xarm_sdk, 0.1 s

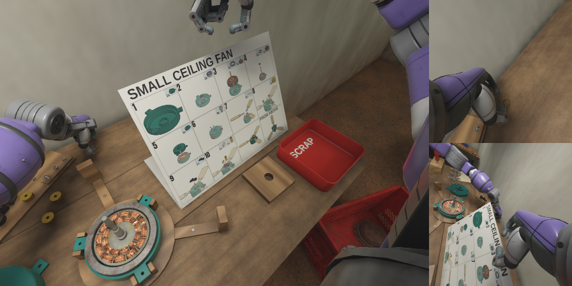R 463 -332 322, 0 0 -100, 61 79 0, 16, tips 17 25 106, 17 69 108, 6 44 74, -10 40 66. L 681 -36 24, -1 0 -100, -92 39 1, 14, tips 17 -26 107, 17 -68 108, 6 -43 74, -10 -40 66. Base. Head -40 49. Camera 152 -50 488, 50 -42 -76, -65 -76 0
right.set_servo_cartesian([462.6, -331.6, 321.8, 179.8, 0.1, 142.4])
right.set_gripper_position(140)
right.move_thumb(16.7, 25.3, 106.2)
right.move_index(17.3, 68.7, 107.9)
right.move_middle(6.3, 43.5, 74.0)
right.move_ring(-9.9, 40.5, 66.0)
left.set_servo_cartesian([681.3, -35.8, 23.9, 179.6, -0.1, -112.8])
left.set_gripper_position(126)
left.move_thumb(16.8, -26.3, 106.7)
left.move_index(17.1, -68.0, 107.7)
left.move_middle(6.2, -43.3, 74.0)
left.move_ring(-9.9, -40.2, 66.4)
base.move(0.0, 0.0, 0.0)
head.move(-40.4, 49.2)

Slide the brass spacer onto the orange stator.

right.set_servo_cartesian([462.8, -331.8, 321.6, 179.8, 0.1, 142.4])
right.set_gripper_position(142)
right.move_thumb(16.6, 25.3, 106.1)
right.move_index(17.3, 68.6, 107.9)
right.move_middle(6.3, 43.1, 73.6)
right.move_ring(-9.9, 40.5, 66.1)
left.set_servo_cartesian([681.8, -35.4, 21.1, 179.8, -0.1, -112.6])
left.set_gripper_position(127)
left.move_thumb(16.8, -26.6, 106.1)
left.move_index(16.8, -68.0, 107.7)
left.move_middle(6.9, -43.3, 74.2)
left.move_ring(-9.9, -40.2, 66.5)
base.move(-0.3, 0.1, 0.0)
